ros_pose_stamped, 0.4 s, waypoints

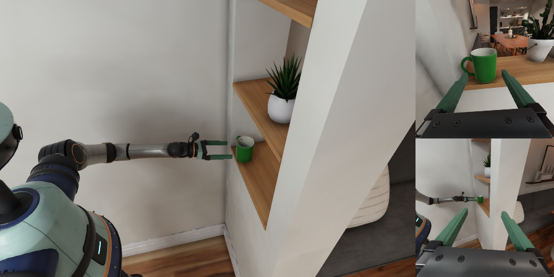R 436 -342 342, 40 90 -16, 90 -42 -11, 80. L 606 391 64, 98 -5 -18, -4 -100 2, 80. Camera 384 -363 800, 14 75 -65, 98 -21 -4
right_pose: {position: {x: 0.4355, y: -0.3423, z: 0.3424}, orientation: {x: -0.660, y: -0.381, z: -0.522, w: 0.383}}
right_gripper: {position: 0.0800}
left_pose: {position: {x: 0.6056, y: 0.3908, z: 0.0639}, orientation: {x: 0.769, y: -0.010, z: 0.638, w: 0.023}}
left_gripper: {position: 0.0800}

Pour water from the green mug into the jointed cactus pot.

right_pose: {position: {x: 0.4356, y: -0.3419, z: 0.3428}, orientation: {x: -0.660, y: -0.381, z: -0.522, w: 0.383}}
left_pose: {position: {x: 0.6555, y: 0.3851, z: 0.0589}, orientation: {x: 0.770, y: -0.008, z: 0.638, w: 0.021}}
